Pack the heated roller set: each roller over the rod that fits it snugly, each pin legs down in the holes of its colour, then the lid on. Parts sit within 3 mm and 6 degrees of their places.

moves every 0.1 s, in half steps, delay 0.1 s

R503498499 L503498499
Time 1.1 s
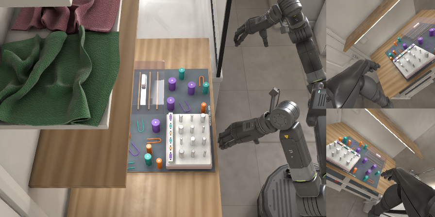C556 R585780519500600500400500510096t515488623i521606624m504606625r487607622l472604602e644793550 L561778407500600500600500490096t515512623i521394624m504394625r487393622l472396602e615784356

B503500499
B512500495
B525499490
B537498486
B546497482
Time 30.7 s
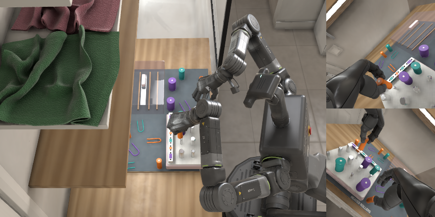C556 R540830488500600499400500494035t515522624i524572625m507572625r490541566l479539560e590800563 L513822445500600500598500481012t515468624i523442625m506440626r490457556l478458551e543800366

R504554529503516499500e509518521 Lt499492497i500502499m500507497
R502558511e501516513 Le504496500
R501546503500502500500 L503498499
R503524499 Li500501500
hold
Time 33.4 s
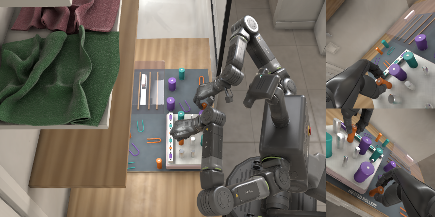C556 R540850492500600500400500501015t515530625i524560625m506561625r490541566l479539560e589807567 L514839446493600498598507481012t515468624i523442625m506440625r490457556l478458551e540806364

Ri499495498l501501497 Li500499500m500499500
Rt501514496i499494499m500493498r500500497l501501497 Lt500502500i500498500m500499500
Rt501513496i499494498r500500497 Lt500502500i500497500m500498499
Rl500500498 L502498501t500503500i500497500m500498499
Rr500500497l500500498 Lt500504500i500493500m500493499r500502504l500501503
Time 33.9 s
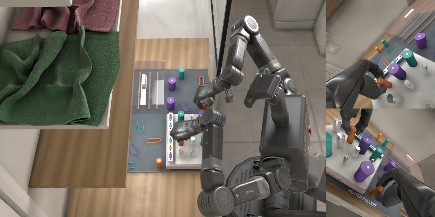C556 R540850492500600500400500501013t515532624i524559625m506560626r491541561l479540555e589807567 L514840446493600498598507481018t515471624i523439625m506437625r490457556l478458551e541805363

Rt500510497i499495499m500494497l500500498 Lm500495500
Rt500508498i499496499m500495498r499500497l500501498 Li500495500r500502507l501502506
Rr499501497l500501498 Lr500500504l500501503
R503486499 Lr500500504
R503466499l500501498 Ll500500502
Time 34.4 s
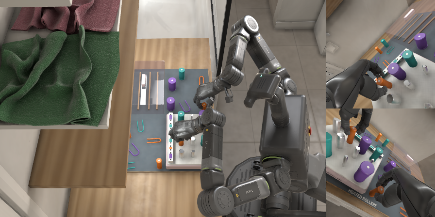C556 R540850492500600500400500501013t515531624i524559625m506560625r490541558l478541552e589807567 L514840446493600498598507481027t515474624i523432625m506432625r490459563l478460556e541805364

R501440498 Lr500500502
R500418500r500501499 Lr500500502
R501406496e512464481 L503486499l500500502
R502408490e509460476 L503466499r500501501
R500416477 L493456491500506500500t500501500i500499500m500499500l501500501
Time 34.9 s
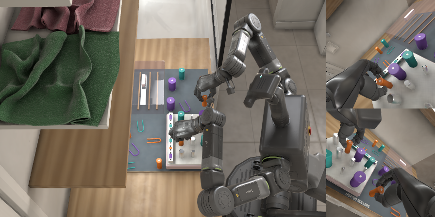C556 R540830491500600500400500501013t515531624i524559625m506560625r490542556l478542551e592799564 L514838446493600498598507481027t515474624i523432625m506432625r490459566l478461559e541805364

R500434460 L479462477501518498500
R498456437 L460486459500534496500t500502500i500498500m500498500
R495474417 L444506445500548494500
R493488401 L435524435500556494500t500502500i500498500m500498500
R495500395e464466414 L432530431500558494500
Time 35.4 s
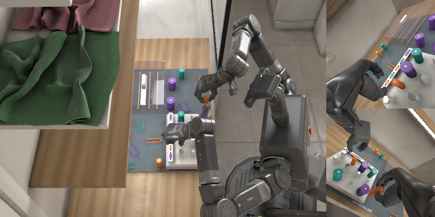C556 R539820477500600500400500501013t515531624i524559625m506560625r490542556l478542551e587792553 L505835437496600499590503457031t515476624i523430625m506430625r490460566l479460559e543811355

R496504409 L440528439500554496500t500502500i500498500
R499504434 L450522451501546498500
R501502462 L462516464501536498500m500499500
L476510478498524499500
L488504487498514499500
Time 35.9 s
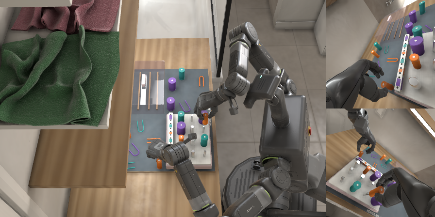C556 R538821459500600500400500501013t515531624i524559625m506560625r490542556l478542551e581786536 L491841424500600501565500424035t514478624i524428625m506428625r490460566l479460559e545825345

R501498503
R502498501
hold
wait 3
R503498503 L503498503
Le500496500
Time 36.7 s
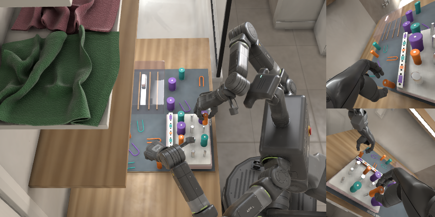C556 R538821459500600500400500501013t515531624i524559625m506560625r490542556l478542551e581786536 L491842423500600500564500423035t514478624i524428625m506428625r490460566l479460559e545826345

L503496503
Rt499509497i499497499r500501500 L503496503
hold
hold
R502510501500500504500 L504486501
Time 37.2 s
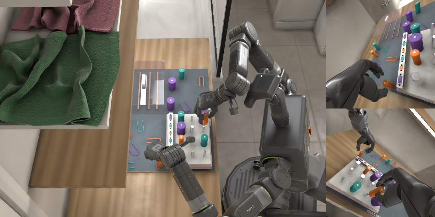C556 R538821459500600500400500501013t514531624i524559625m506561626r490543556l478542551e581786536 L491842423500600500564500423035t514478624i524428625m506428625r490460566l479460559e545825345

R502518501 L504476501
R502516501 L504470501
Rt501510498i499496499m500494498 L502474501
L502482501
Rt501511497m499494497
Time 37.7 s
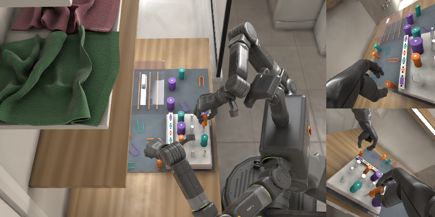C556 R538824459498600500400498501013t514531624i524559625m507561626r490543556l478542551e580786536 L491837423500600500564500423035t514478624i524428625m506428625r490460566l479460559e544823346

Rm499493497
hold
hold
R504500501499486502500 L502514501
R504502501499472504500 L502532501
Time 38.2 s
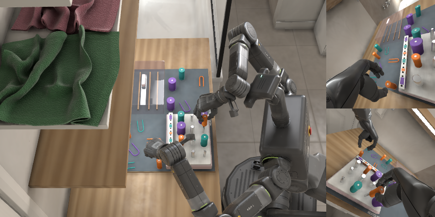C556 R538824459498600500400498500013t514532624i523559625m506561626r490543556l478542551e580786536 L491837423500600500563500423035t514478624i524428625m506428625r490460566l479460559e544823346

R501504503499464504500 L500546500
R501506503499464502500 L500546500e508516484
R502508501499466502500 L503542499
R502512501499472502500 L504532500t501497500i500502500m500503500
R504518501499484502500e497514514 L504518501t501492500i500507500m500509500
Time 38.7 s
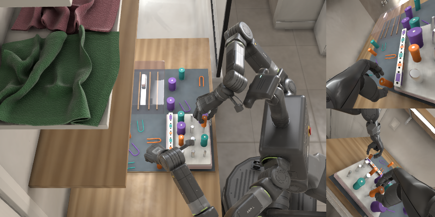C556 R538827459496600499405496469013t514532624i523559625m506561626r490543556l478542551e577794544 L491849423500600500564500423034t515478624i524429625m506428625r490460566l479460559e546828343

R504528501500494500500 L502506501t500488500i500511500m500512500
R504540501 Lt500489500i500511500m500512500
R502550501 L502498501t500494500i500505500m500506500
R501548503 Lt500503500i500505500m500500499
R501538503t501508498m500495498 Lt500495498i500501499m500503498
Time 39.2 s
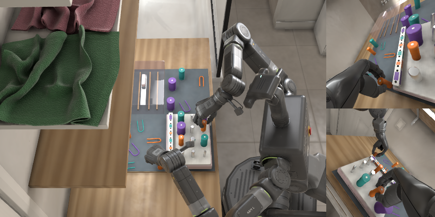C556 R538836459496600499406496467013t514532624i523559625m506561626r490543556l478542551e576797546 L491850423500600500564500423015t515469625i524439625m506439626r490460566l479460559e546828343

R504520501t500503499i500499499m500498499 Lt501489497i499503499m500506498r500500498l500500499
R504508501t500499500i500501500m500501500 Lt501485496i499503499m500507498r500500497l500500497
Rt500499500i500502500 Lt501489497i499503499m500506498
Rt500498500i500502500m500502500 Lr500500497
Rt500498500i500503500m500503500 Li499504498r500500497l501499498
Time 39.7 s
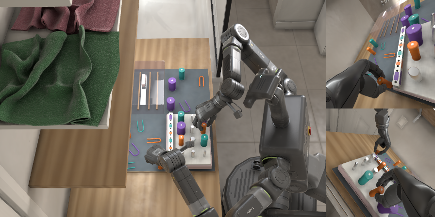C556 R538840459496600499406496467017t514530624i524561625m506562626r490543556l478542551e575799547 L491850423500600500564500423013t515467624i523440625m506439626r490460563l479460556e546828343

Rt500494500i500507500m500507500r500499501l500499501 Ll501499498
Rt501496500m500505500r500498504 Lr500500497l500499498
Rl500499504
Rr500499507l500499503 Li500504499r500499497l500500498
Rl501499506 L502494501
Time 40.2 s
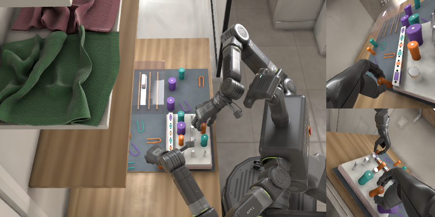C556 R538840459496600499406496467028t515525624i524568625m506568626r490541560l478541553e575799547 L491850423500600500564500423013t515467624i523440625m506439626r491460559l479459554e546828343

Rr500500504 L502480501t500490497l500499498
Rr500500502l501499504 L504460501m500507497r499499498
Rr500500502l500500502 L506436502
R502494501 L511422504
R502478501l500500501 L528424506r500498499l500500499
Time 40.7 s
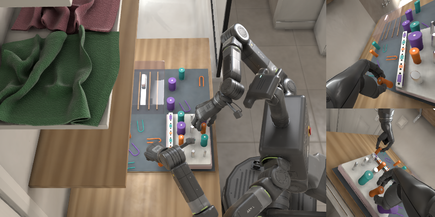C556 R538840459496600499406496467028t515525624i524568625m506568626r490541566l478539559e575799547 L491839423500600500564500423013t515468624i524440625m507439626r490458556l478458552e545824345

R500462504500502500500i500501500 L548432509
R496454518500510500500 L569444511e514472497
R488456532500522500500t500499500i500502500m500502499 L585452513t500489497e521472491
R479470550500536500500 L599460516
R474486563500546500500t500497500i500502500m500503500 L603466515t500488496i499505498m499508496
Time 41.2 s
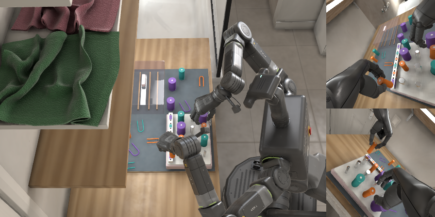C556 R536831463496600499403496476030t515525624i524570625m506569625r490541566l478539560e577796547 L506827425500600500564500423013t515468624i524440625m507439626r490457555l478458551e547819345

R469498572500552500500e520488510 L603468515t501486496
R465500575498556499500t500497500i500502500m500502500e518488509 L603470515
R465502576498556499500 L602474517i499505499
R467502575500556500500t500498500i500502500m500502500 L592480516
R467504577501556498500 L564496511
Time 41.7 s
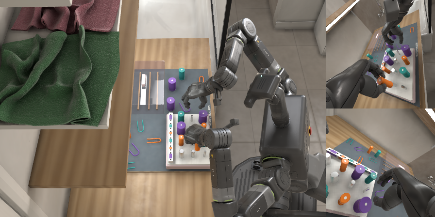C556 R527831481497600499402497522036t515521624i524572625m506572625r490541566l478539560e582793549 L531820429499600500564500423012t515467624i524440625m506440625r490457555l478458551e552813343

R465504576501556498500t501497500i500503500m500503500 L537508505
R465502576500556500500i500502500 L514510503
R465502575500556500500t500497500i500503500m500503500 L506504502
R468502573500556500500
R468504573501554498500t500498500i500502500m500502500e492500488 L504498501
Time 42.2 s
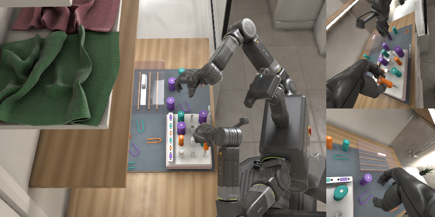C556 R518832500498600500425499566043t515518624i524576625m506576625r490541566l478539560e582793549 L537821430500600500564500423012t515467624i524440625m506440625r490457555l478458551e553812343

R467502575501554498500
R465502575500554500500t500498500i500502500m500502500
R468504573500554500500
R470510568500550500500t500498500i500502500m500502500e482502480
R475516561500546500500e488494476
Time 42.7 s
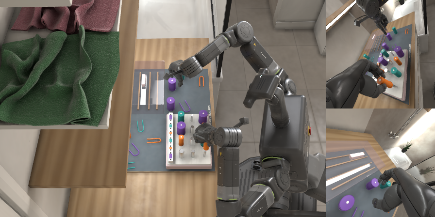C556 R508835520500600500467500594048t515516624i524578625m506578625r490541566l478539560e578795546 L538821430500600500564500423012t515467624i524440625m506440625r490457555l478458551e553812343

R480522548502536501500e489496479
R489530530502522501500e489504489
R495534513
R501522503
hold
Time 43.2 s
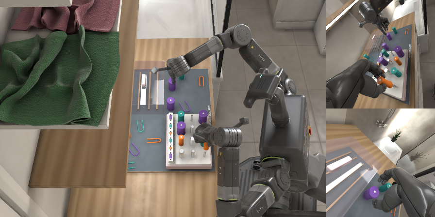C556 R505842527500600501484499599049t515515624i524579625m506579625r490541566l478539560e576795544 L538821430500600500564500423012t515467624i524440625m506440625r490457555l478458551e553812343

hold
hold
hold
L504510501502500505500
L504524500505500508500
L505532498505500508500
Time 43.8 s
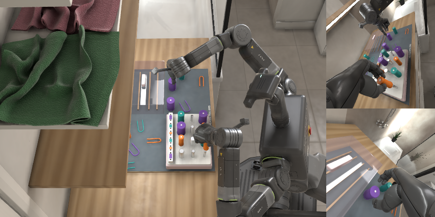C556 R505842527500600501484499599049t515515624i524579625m506579625r490541566l478539560e576795544 L538824430497600502563503423012t515467624i524440625m506440625r490457555l478458551e553814342

L505530498503500508500t500487496i498506498m500507498e512518481
L504528501e509512486
L504530501
L502540501
R502498501 L502548501
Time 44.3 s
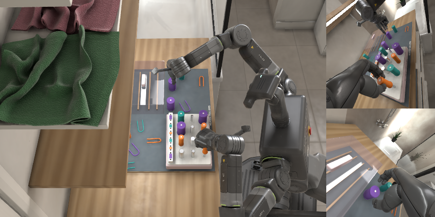C556 R505842527500600501484499599049t515515624i524579625m506579625r490541566l478539560e576795544 L538831430494600503563506423012t515467624i523440625m506439626r490457555l478458551e555817338

L502546501
L504534501t500491497i499505498m500506497
L504518501t500497499i500502499m500502499
Lt500501500i500499500m500499500
Lt500501500i500498500m500499500
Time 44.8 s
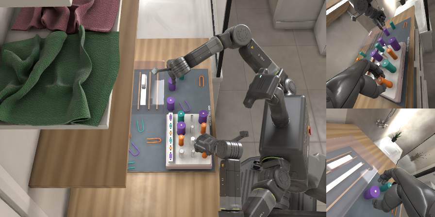C556 R505842526500600501484499599049t515515624i524579625m506579625r490541566l478539560e576795544 L538840430494600503563506423013t514468624i523440625m506439626r490457555l478458551e556822336

Lt500502500i500498500m500498500
Lt500502500i500498500m500498500
Lt500505500i500494500m500493500r500501501l500501501
Lt501505500m500494499r500501502
Lm500496499r500502506l501502505
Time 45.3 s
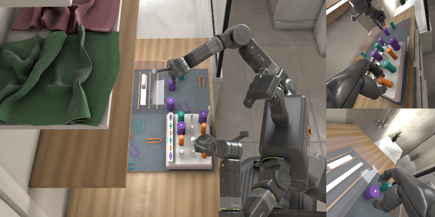C556 R505842526500600501484499599049t515515624i524579625m506579625r490541566l478539560e576795544 L538840430494600503563506423025t514473624i524433625m506432626r490458556l478459551e556822336

Lr500501504l501501504
R502500501 L502494501r500502507l501502504
R502514501 L502476501r500501505l500501504
R501530498498500499500 L499458504t500501500r500501505l500500504
R500540500 L477452510500496500500r500500502
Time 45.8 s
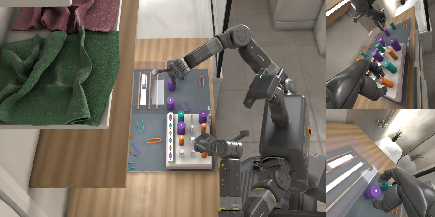C556 R505844526500600501484499599049t515515624i524579625m506579625r490541566l478539560e576795544 L538838430494600503563506423028t515474624i524432625m506431625r490460564l478461557e556821336

R500536500t500503500i500497500m500497500 L451458522501490498500i500499500e479468533
R502522501t500509500i500492500m500492500 L422474530499484497500
R502508501t500512500i500488500m500488500 L404490539498482499500t500501500m500499500
Rt500511500i500488500m500488500 L395502541498480499500
Rt500501500i500499500m500499500 L389504544501480498500t500501500i500499500
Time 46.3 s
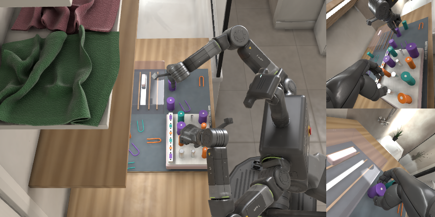C556 R504850526500600500484500599031t515524624i524569626m506570626r490541566l478539560e574798545 L518831437496600502573504431030t515476624i524431625m506430625r490460566l478461559e547815347

Rt501506499i499499499m500499499r500500498l500500498 L389504544501478498500e458488561
Rt501512497i499497498m500497497r500500497l501500497 L388504543500478500500t500501500m500499500e460486566
Rt501513497i499494499m500494498 L389502544500478500500e460488571
R504494501t501513497i499492499m500492498r500500497l501501497 L390502542500480500500t500501500i500499500e461492575
R504476501r500500497 L390504542500480500500e463492582
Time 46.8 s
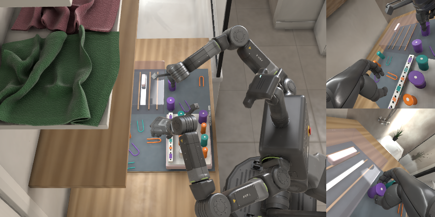C556 R504850526500600500484500599029t515525624i524569625m506570625r490540563l479539556e574798545 L490832448498600501584502446032t515476624i524430625m506429625r490460566l478461559e537812364

R503456499500498500500l500500498 L389506544498478499500t500501500m500499500e463498591
R505430493500496500500t501508499i500495499m500495499r500500497l500500498 L389506544500478500500e468496597
R506418485500488500500l500500498 L395506541500480500500t500501500i500499500
R513420464500472500500t501509498r500501497l500501498 L406512535500482500500
R517436442500452500500r500501497l500501498 L420524532500484500500
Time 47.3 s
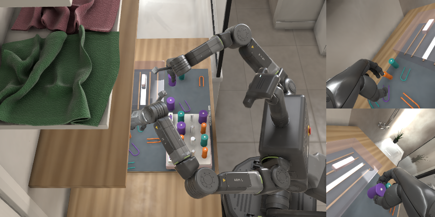C556 R505836524500600500478500598030t515524624i524569626m507570625r490540559l479540553e577794543 L465834457500600500592500460034t515477624i524429625m506428625r490460566l478461559e531810382

R524454419500434500500t501512497m499494498 L450534520
R528462404499422502500t501513497i499494498r500501498 L480538507
R533468391499414502500t501511498l500501499 L500526500
R532470386500410500500t501509498i499495499m500495498r499501499e512494507
R532474388500410500500t501511498m500494498r499501499e505498504
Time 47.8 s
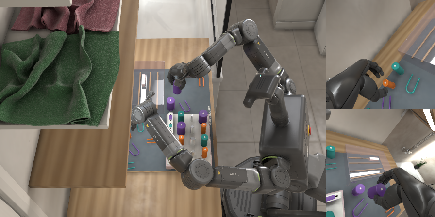C556 R511826502500600500425499566029t515525624i524568625m506569625r490542556l478541551e582789544 L456842460500600500594500465034t515477624i524428625m506428625r490460566l478461559e527815393

R532474386498408499500t501513497i499494499e495506502
R532476386498408499500e483516500
R530476387498408499500m500493498e475518493
R530476385498408499500
R532472386498408499500
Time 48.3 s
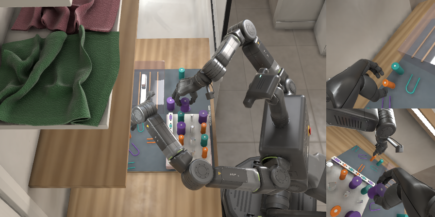C556 R519820473500600501400500492029t515525624i524569625m506569625r490543556l478542551e581790543 L456842460500600500594500465034t515478624i524428625m506428625r490460566l478461559e527815393

R530478392498414499500
R527484399498420499500
R524494415498432499500
R519506432498444499500
R512522462498466499500
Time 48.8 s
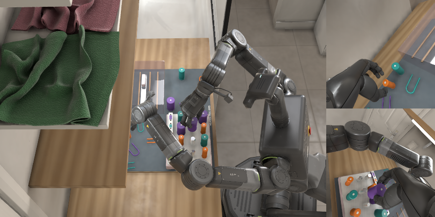C556 R526817447500600500430500428029t515525624i524569625m506569625r490543556l478542551e569797533 L456842460500600500594500465034t515478624i524428625m506428625r490460566l478461559e527815393

R508532486e487518501
R504522501t500509498i500496499m500496499
R503508503
hold
Rm500495498
